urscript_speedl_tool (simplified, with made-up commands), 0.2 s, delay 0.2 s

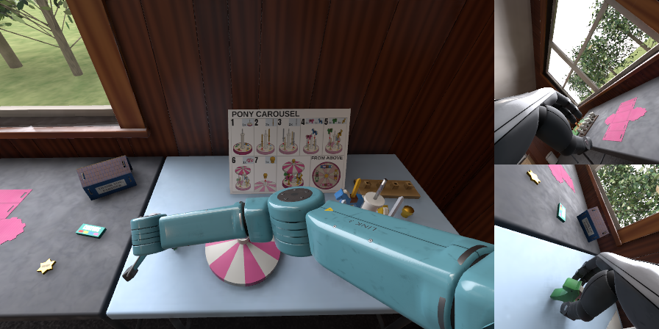R -219 581 348, 23 95 19, -66 1 76, 42, tips 15 19 125, 21 76 126, 4 76 126. L -573 382 41, -50 76 41, 59 65 -49, 38, tips 15 -20 125, 21 -74 126, 4 -74 126. Base. Head -22 41. Camera 639, 0 66 75, 100 0 0

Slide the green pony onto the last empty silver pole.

right: speedl(in_tool([0.001, -0.003, 0.002, 0.00, 0.00, 0.00]), a=5)
right: rq_move(143)
right: set_thumb([0.000, 0.000, 0.000])
right: set_index([0.000, 0.000, 0.000])
right: set_middle([0.000, 0.000, 0.000])
left: speedl(in_tool([0.000, 0.000, 0.000, 0.00, 0.00, 0.00]), a=5)
left: rq_move(154)
left: set_thumb([0.000, 0.000, 0.000])
left: set_index([0.000, 0.000, 0.000])
left: set_middle([0.000, 0.000, 0.000])
set_base([0.000, 0.000, 0.00])
set_head([0.00, 0.00])
